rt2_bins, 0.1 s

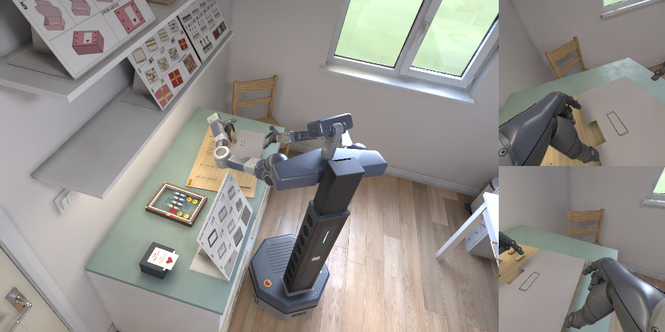R 557 79 68, 24 49 -84, 90 -43 1, 58, tips 15 -3 125, 15 97 125, 6 43 74, -10 40 66, -21 39 60. L 660 275 65, -15 -35 -93, -91 42 -1, 58, tips 15 3 125, 15 -96 126, 7 -44 74, -9 -40 66, -21 -39 60. Base. Camera -904 721 1422, 66 -25 -70, -26 -96 9

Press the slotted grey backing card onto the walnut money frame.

0 127 129 124 128 128 129 101 128 128 128 128 128 128 128 128 128 128 128 128 128 128 128 127 129 125 128 128 128 102 128 128 128 128 128 128 128 128 128 128 128 128 128 128 128 128 128 128
